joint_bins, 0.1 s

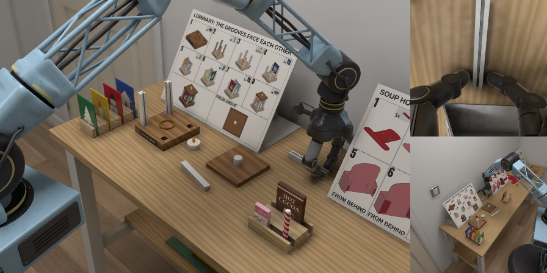R joints 18 56 -16 80 18 48 -26, 755 -370 24, -2 0 -100, 97 -23 -2, 27, tips 0 -26 175, 30 125 157, 0 24 178, -30 125 157. Torso joints 515. Camera -317 -746 875, 68 47 -57, 57 -82 -1

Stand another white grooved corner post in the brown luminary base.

128 128 128 128 128 128 128 44 128 129 128 128 128 128 128 128 128 128 128 128 128
